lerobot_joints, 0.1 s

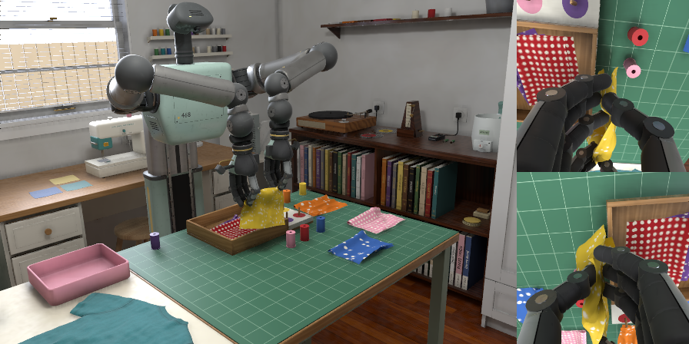R joints 107 21 -110 108 -70 11 -10, 480 -58 169, -1 5 -100, -100 -10 0, 0, tips 0 -12 145, 23 0 145, 0 6 147, -23 1 145. L joints 109 25 -109 112 -70 12 2, 473 74 186, 1 -6 -100, 99 10 0, 0, tips 0 8 145, 23 -1 145, 0 -9 148, -23 2 145. Torso joints 753. Base. Camera 1569 -821 624, -77 58 -27, 60 80 -4
{"right_j1.pos": 107.0, "right_j2.pos": 21.2, "right_j3.pos": -109.7, "right_j4.pos": 107.5, "right_j5.pos": -69.7, "right_j6.pos": 11.4, "right_j7.pos": -9.7, "right_grip.pos": 0, "right_thumb_x.pos": 0.0, "right_thumb_y.pos": -12.2, "right_thumb_z.pos": 144.9, "right_index_x.pos": 23.0, "right_index_y.pos": 0.3, "right_index_z.pos": 145.1, "right_middle_x.pos": 0.0, "right_middle_y.pos": 5.7, "right_middle_z.pos": 147.3, "right_ring_x.pos": -23.0, "right_ring_y.pos": 0.8, "right_ring_z.pos": 145.4, "left_j1.pos": 109.4, "left_j2.pos": 25.0, "left_j3.pos": -109.2, "left_j4.pos": 111.9, "left_j5.pos": -70.1, "left_j6.pos": 11.8, "left_j7.pos": 2.3, "left_grip.pos": 0, "left_thumb_x.pos": 0.0, "left_thumb_y.pos": 7.6, "left_thumb_z.pos": 144.9, "left_index_x.pos": 23.0, "left_index_y.pos": -0.8, "left_index_z.pos": 145.0, "left_middle_x.pos": 0.0, "left_middle_y.pos": -8.6, "left_middle_z.pos": 148.1, "left_ring_x.pos": -23.0, "left_ring_y.pos": 1.6, "left_ring_z.pos": 145.1, "t1.pos": 753.4, "forward.pos": 0.0, "left.pos": 0.0, "turn_left.pos": 0.0}

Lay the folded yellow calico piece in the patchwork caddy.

{"right_j1.pos": 106.3, "right_j2.pos": 20.3, "right_j3.pos": -110.3, "right_j4.pos": 105.0, "right_j5.pos": -69.3, "right_j6.pos": 11.3, "right_j7.pos": -11.3, "right_grip.pos": 0, "right_thumb_x.pos": 0.0, "right_thumb_y.pos": -4.1, "right_thumb_z.pos": 141.5, "right_index_x.pos": 23.0, "right_index_y.pos": 0.1, "right_index_z.pos": 145.1, "right_middle_x.pos": 0.0, "right_middle_y.pos": -1.6, "right_middle_z.pos": 144.4, "right_ring_x.pos": -23.0, "right_ring_y.pos": -0.3, "right_ring_z.pos": 144.8, "left_j1.pos": 108.7, "left_j2.pos": 24.8, "left_j3.pos": -110.1, "left_j4.pos": 109.5, "left_j5.pos": -69.6, "left_j6.pos": 11.5, "left_j7.pos": 0.0, "left_grip.pos": 0, "left_thumb_x.pos": 0.0, "left_thumb_y.pos": -0.4, "left_thumb_z.pos": 141.4, "left_index_x.pos": 23.0, "left_index_y.pos": -0.6, "left_index_z.pos": 145.1, "left_middle_x.pos": 0.0, "left_middle_y.pos": -0.1, "left_middle_z.pos": 144.8, "left_ring_x.pos": -23.0, "left_ring_y.pos": 2.2, "left_ring_z.pos": 144.8, "t1.pos": 753.3, "forward.pos": -0.1, "left.pos": 0.0, "turn_left.pos": 0.0}
